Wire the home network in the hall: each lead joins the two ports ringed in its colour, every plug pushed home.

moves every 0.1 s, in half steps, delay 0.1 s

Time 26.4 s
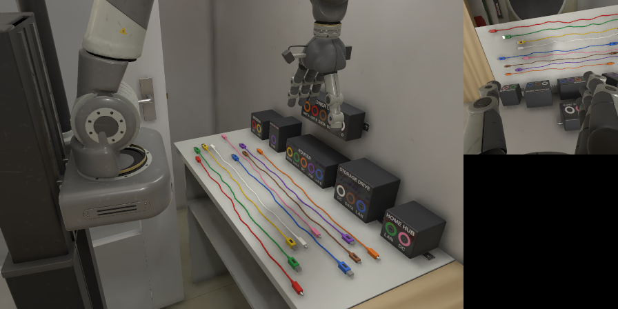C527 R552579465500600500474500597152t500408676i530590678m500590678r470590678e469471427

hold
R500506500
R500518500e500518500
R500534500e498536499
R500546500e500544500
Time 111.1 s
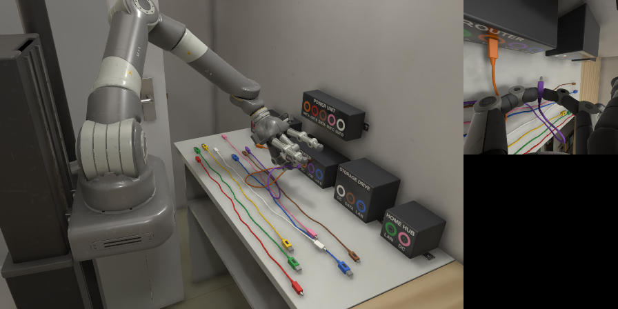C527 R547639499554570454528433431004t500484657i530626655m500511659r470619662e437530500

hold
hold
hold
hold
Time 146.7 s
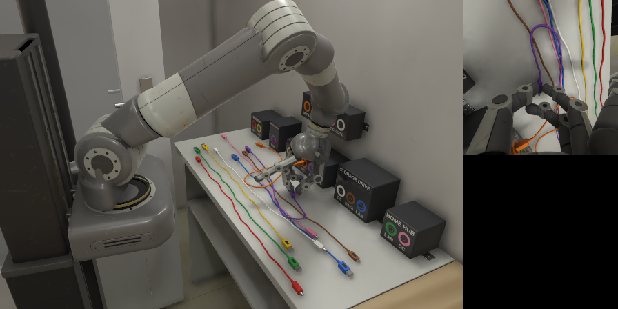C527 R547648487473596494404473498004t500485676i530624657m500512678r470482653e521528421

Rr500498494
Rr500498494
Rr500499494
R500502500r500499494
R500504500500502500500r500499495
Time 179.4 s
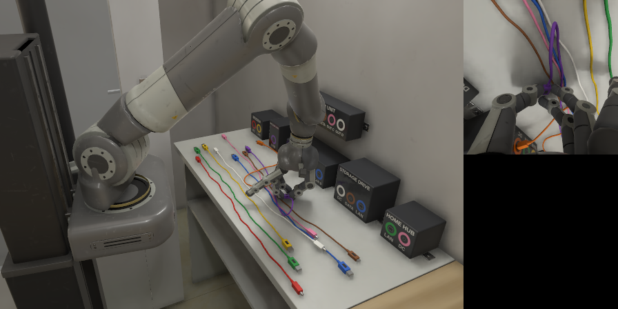C527 R544652483495600508400494507010t500495674i530624657m500529680r470506677e513517413

R498478499500506500500
R498472499506516501500t500501497m500491497r500503500
R498474499513526501500t500501496m500486496
R497478501515530500500t500500495m500483495
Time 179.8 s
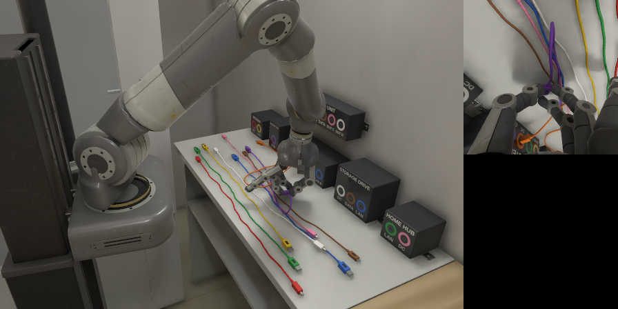C527 R543648483495599511401494516012t500494673i530624657m500529680r470506677e509514410

R496484505515530500500t500502495m500482494
R497486507515530500500t500505496m500482494
R497488507515530500500t500509497m500482494
R497490507514530498500
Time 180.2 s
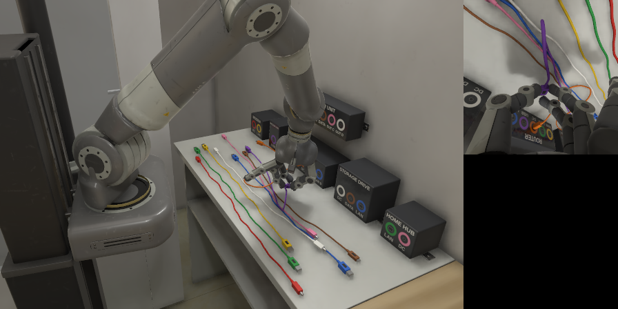C527 R543644485499597523408491537011t500490671i530624657m500524678r470508677e505510405

R494492508515530496500
R493492510515530496500
R496492509515530496500
R495494511513528495500
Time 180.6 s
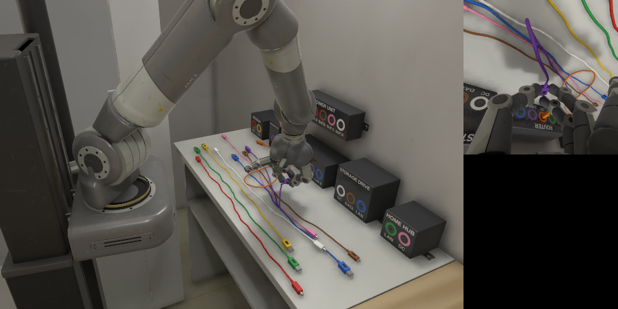C527 R542642487509594533419488557011t500490672i530624657m500524679r470508677e499505406

R492494512514528493500
R492492514512530492500
R493490515512530492500
R494488517510526493500
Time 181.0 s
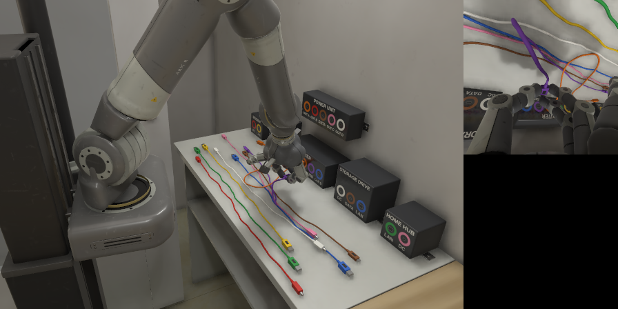C527 R541640490522590539433485573011t500490672i530624657m500524679r470508677e490498417

R495488515508522493500
R497492512507516494500
R499496506
hold
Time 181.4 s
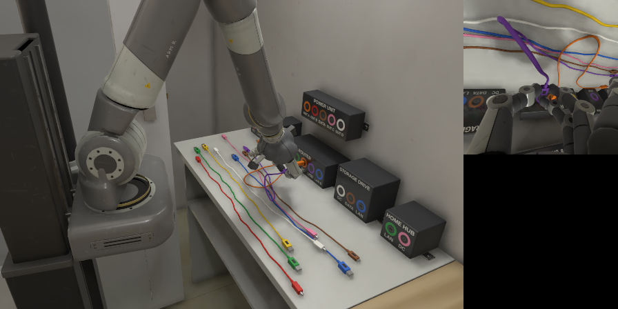C527 R540638493531586540444483581011t500490672i530624657m500524679r470508677e483495426

hold
hold
hold
hold
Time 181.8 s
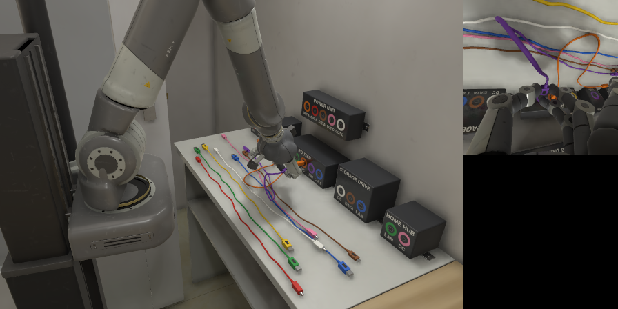C527 R540638493531586540443483581011t500490672i530624657m500524679r470508677e483495426

hold
Rm500497499r500511501
Rm500496499r500510500
Rm500493497r500518505
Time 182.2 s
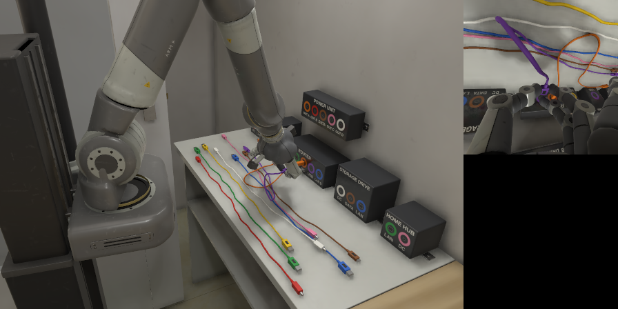C527 R540638493531586540443483581012t500492672i530624657m500527679r470513677e483495426

Rm500487496r500519505
Rt500507497m500482494r500519504
Rm500482494r500520502
Rm500482494r500520501
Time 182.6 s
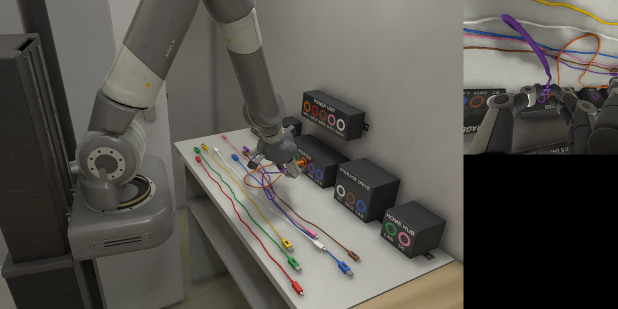C527 R540638493531586540443483581011t500493672i530624657m500527679r470535682e483495426

Rm500482494r500520500
Rr500520499
Rr500520498
Rm500482494r500520497
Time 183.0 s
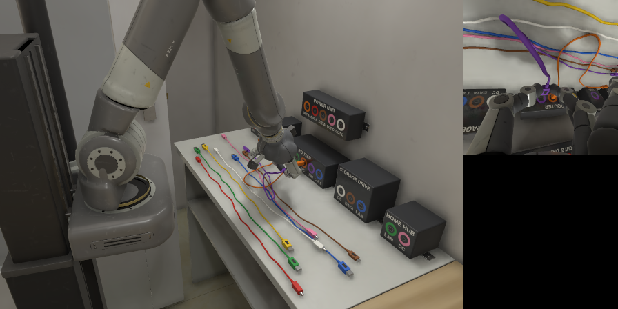C527 R540638493531586540443483581011t500493672i530624657m500527679r470560683e483495426

Rr500520496
R502500501
R510506511
R518514523498502499500
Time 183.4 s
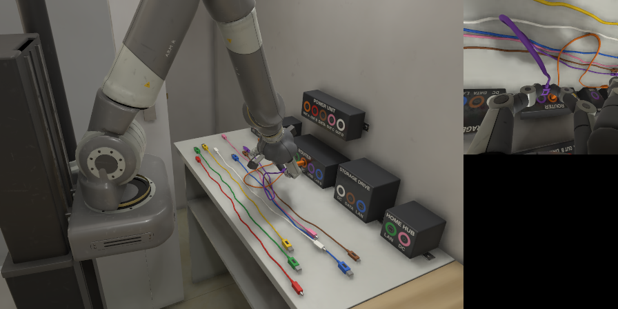C527 R541638493531586540443483581011t500493672i530624657m500527679r470581679e484496427

R522520530
R525520531499500497500
R532518527
R532516526
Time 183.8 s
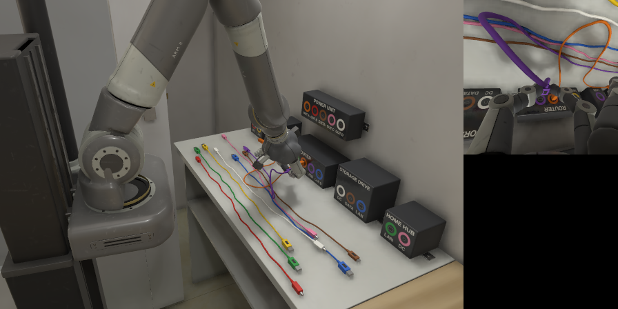C527 R546643500532586539444484581011t500492672i530624657m500527679r470582679e489500435

R528514517
R520508509499502497500
R513502506
R506502505500500500500
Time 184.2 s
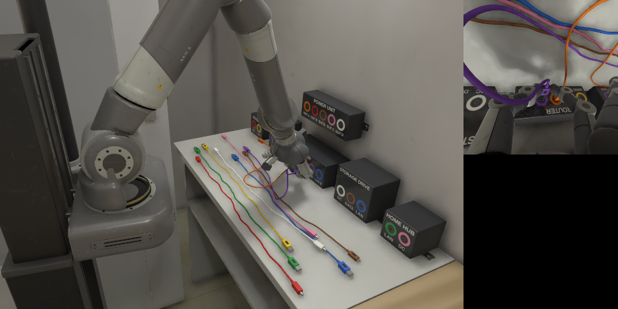C527 R552645503533586539444485582011t500492672i530624657m500527679r470582679e492502439

hold
hold
hold
hold
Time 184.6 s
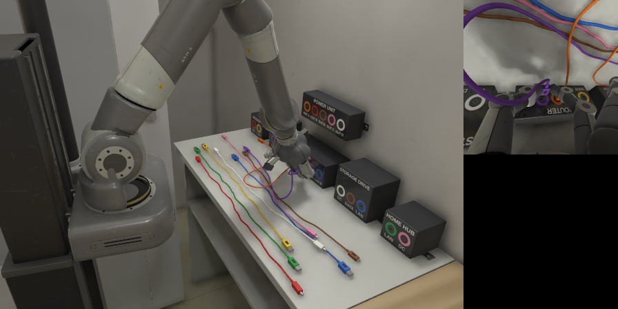C527 R552646503533586539444485582011t500492672i530624657m500527679r470582679e493503439

hold
R504500506501500498500m500494499r500519492
R509498513m500490498
R514498513m500486497r500519491
